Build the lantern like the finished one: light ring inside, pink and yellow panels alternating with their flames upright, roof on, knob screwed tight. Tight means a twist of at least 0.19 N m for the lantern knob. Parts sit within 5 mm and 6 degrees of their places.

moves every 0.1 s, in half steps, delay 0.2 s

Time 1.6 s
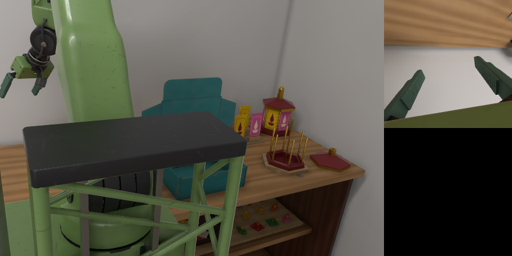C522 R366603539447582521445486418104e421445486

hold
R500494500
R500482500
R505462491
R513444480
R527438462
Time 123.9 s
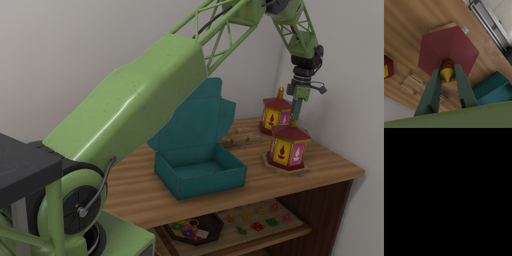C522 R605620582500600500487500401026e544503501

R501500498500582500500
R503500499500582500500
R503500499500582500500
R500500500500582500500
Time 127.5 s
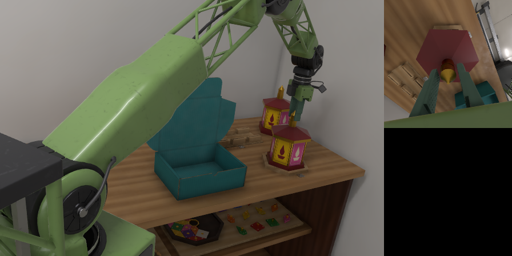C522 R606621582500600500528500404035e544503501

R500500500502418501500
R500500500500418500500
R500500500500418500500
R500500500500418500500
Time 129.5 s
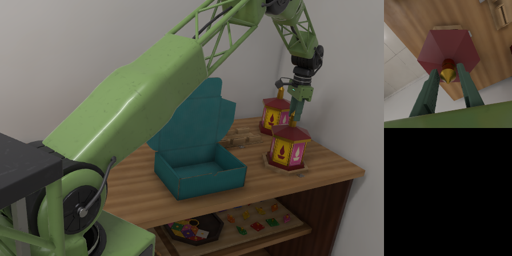C522 R605621582500600500475500597035e544503501

R500500500500450500500
hold
hold
R500498500500500500486
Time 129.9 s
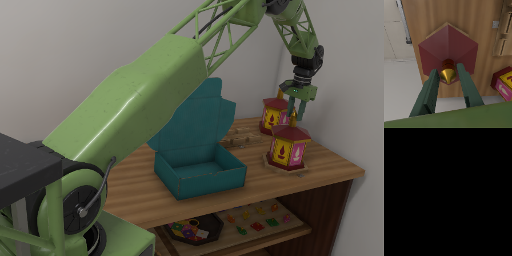C522 R605621582499600500435500576035e544503501

hold
R500500500
hold
R500500500500504500500
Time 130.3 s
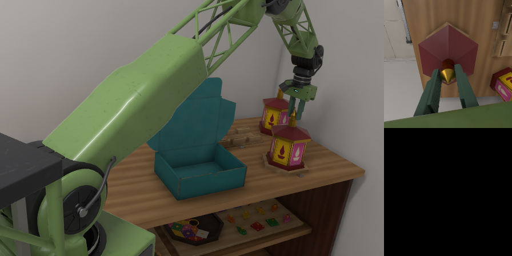C522 R605621582499600500435500576027e544503501

R500500500500532500493
R500500500500564500504
R500500500500578500500
R500500500500582500500
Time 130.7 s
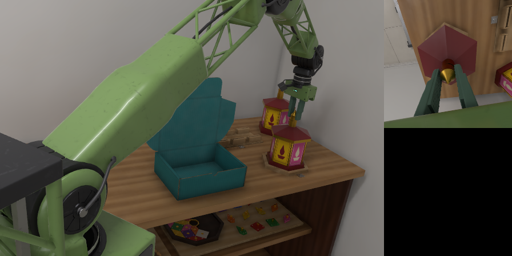C522 R605621582499600500448500586026e544503501

R500500500500582500500
R500500500500582500500
R500500500500582500500
R500500500498582499500
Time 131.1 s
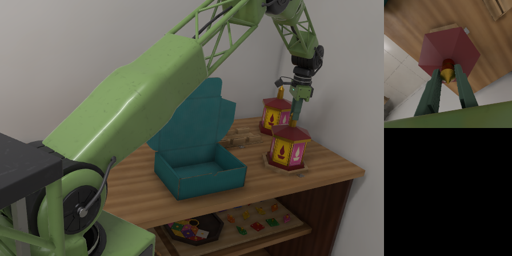C522 R605621582499600500507500600026e544503501

R500500500498582499500
R500500500500582500500
R500500500499582502500
R500500500499582502500
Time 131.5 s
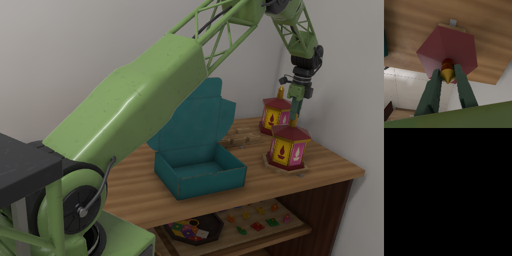C522 R605621582500600500564500577026e544503501

R500500500500582500500
R500500500500582500500
R500500500500582500500
R500500500500582500500
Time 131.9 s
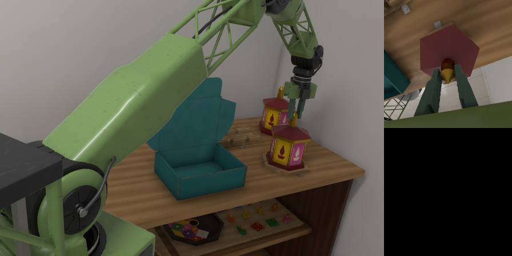C522 R605621582500600500597500525026e544503501

R500500500500582500500
R500500500500580500500
R500500500500580500500
R500500500500582500500
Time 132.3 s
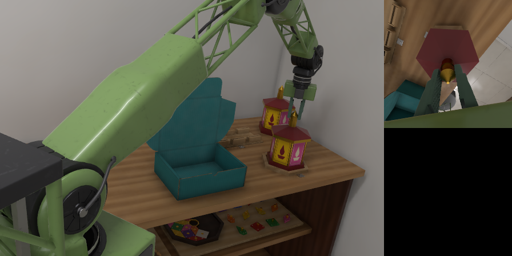C522 R605621582500600500593500464026e544503501

R500500500499582502500
R500500500499582502500
R500500500500582500500
R500500500500582500500
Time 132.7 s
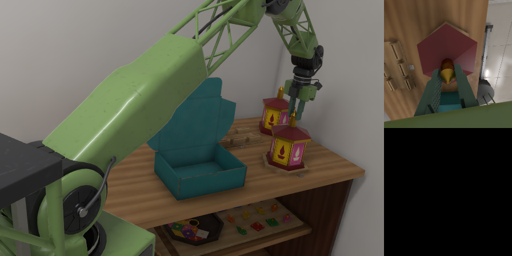C522 R605621582499600500556500417026e544503501

R500500500500582500500
R500500500500582500500
R500500500500582500500
R500500500500582500500
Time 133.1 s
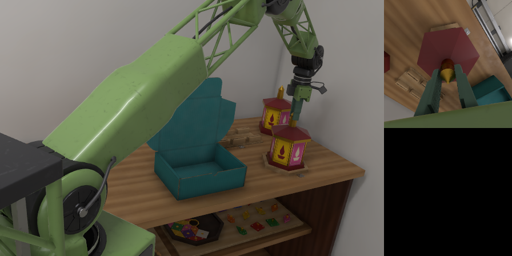C522 R605621582499600500497500400026e544503501

R500500500500582500500
R500500500500582500500
R500502500500582500500
R500502500500582500500
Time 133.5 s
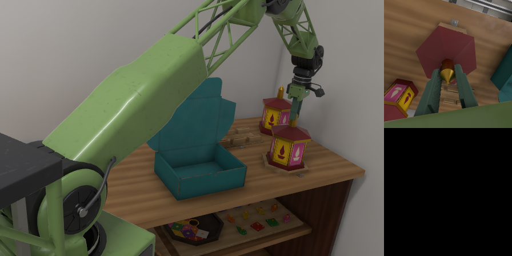C522 R605621582500600500439500421026e544503501

R500502500500582500500
R500502500499582502500
R500502500499582502500
R500502500500582500500
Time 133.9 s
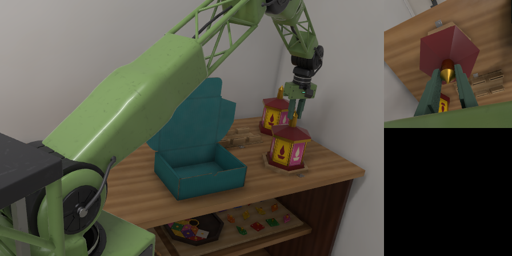C522 R605621582500600501404500471026e544502501

R500502500500582500500
R500502500499574502500
R500502500499544502500
hold
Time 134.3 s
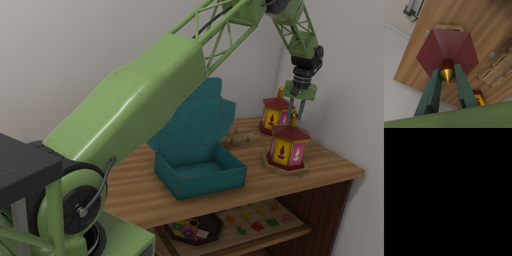C522 R605621582500600501405500531026e544503501

R500500500500502500500
hold
hold
R500500500500500500510
R500500500500500500509
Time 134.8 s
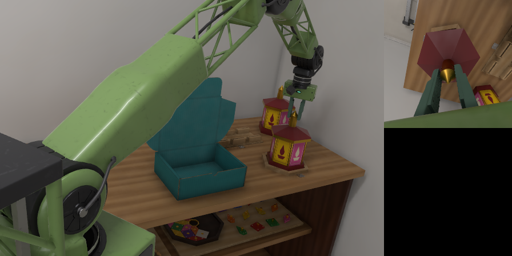C522 R605621582500600500410500543026e544503501

hold
hold
R500500500500492500500
R500500500500462500500
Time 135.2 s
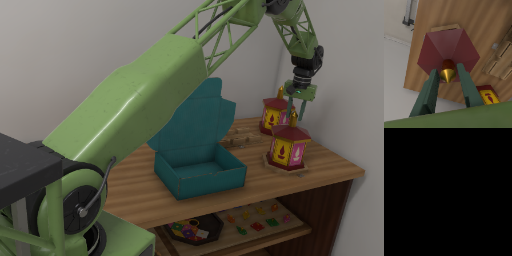C522 R605621582500600500410500543035e544503501

R500500500500434500500
R500500500500422500500
R500500500500420500500
R500500500500420500500
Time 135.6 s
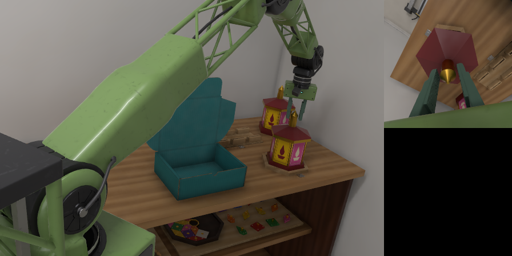C522 R605621582500600500401500510035e544503501

R500500500500422500500
R502500501500422500500
R502500501502420501500
R500500500502420501500
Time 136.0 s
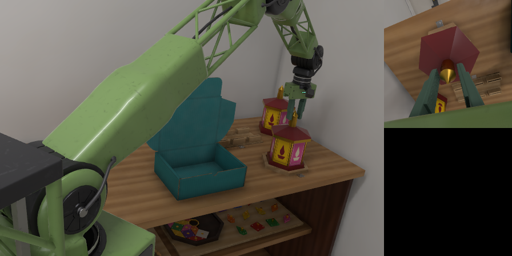C522 R605621582500600500412500452035e544503501

R500500500500420500500
R500500500500420500500
R500502500500420500500
R500500500500420500500
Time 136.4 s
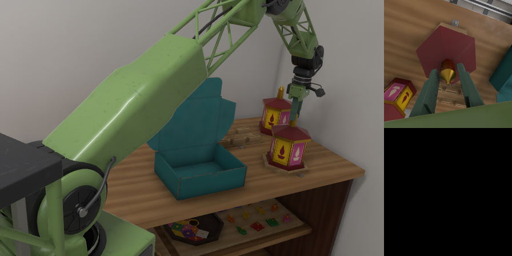C522 R606621582499600500455500411035e544503501

R500500500500422500500
R500500500500430500500
R500500500500458500500
R500500500500486500500
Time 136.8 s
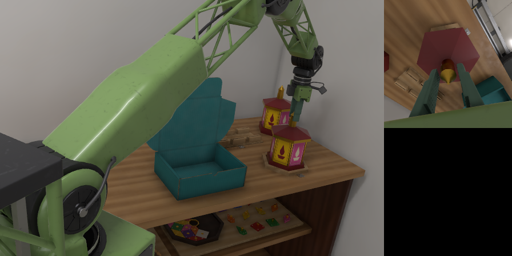C522 R606621582500600500513500401035e544503501

R500500500
R500500500500500500465
hold
R500500500
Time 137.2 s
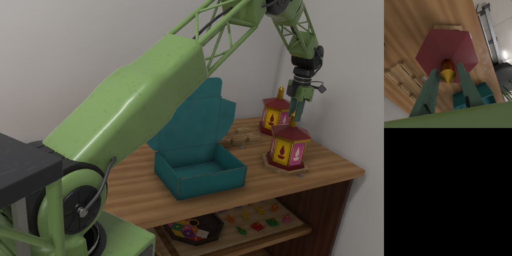C522 R606621582500600500525500403035e544503501

hold
R500498500500508500500
R500498500500538500500
R500498500500568500500
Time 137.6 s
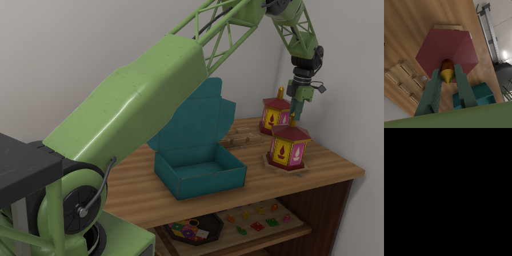C522 R606621582500600500524500403026e544503501

R500500500500580500500
R500500500500582500500
R500500500500582500500
R500500500500582500500
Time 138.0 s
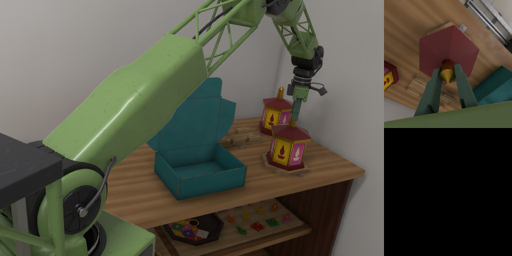C522 R606621582499600500475500403026e544503501

R500500500500582500500
R500500500500582500500
R500500500500580500500
R500500500500564500500
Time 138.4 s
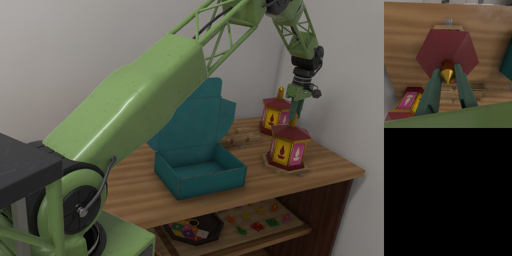C522 R605621582500600500423500436026e544503501

R500500500500544500500
R500500500500534500500
R500500500500532500500
R500500500500532500500
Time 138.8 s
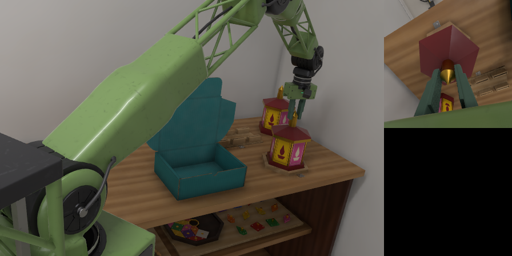C522 R605621582500600500403500474026e544503501

R500500500500532500500
R500500500500532500500
R500500500500532500500
R500500500500522500500
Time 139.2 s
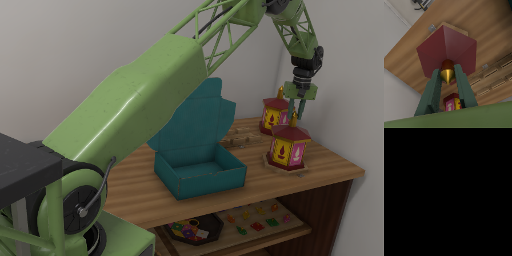C522 R605621582500600501400500497026e544503501

hold
hold
R500500500500502500518
hold
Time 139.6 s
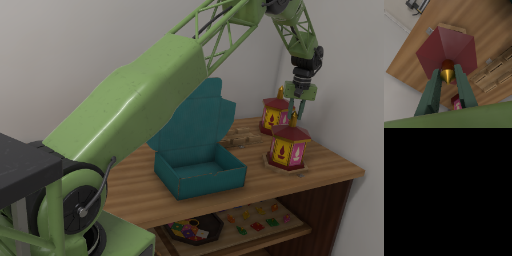C522 R605621582500600501400500509026e544503501

hold
hold
hold
hold
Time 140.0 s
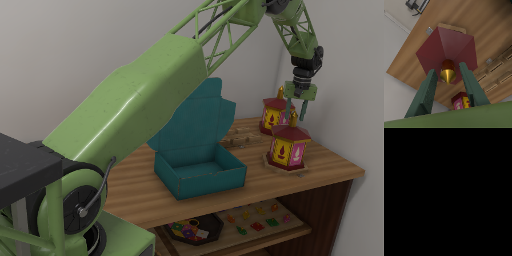C522 R605621582500600501400500510044e544503501

R500500500499500502460
R500500500500500500460
R502500501500500500460
R500498500500500500466
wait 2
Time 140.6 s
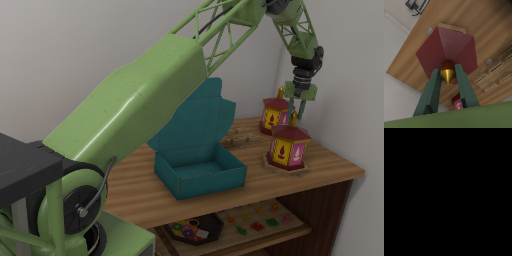C522 R605621582500600500400499510027e544503501

R500498500500506500500
R500498500500518500500
R500498500500522500500
R500498500500514500500
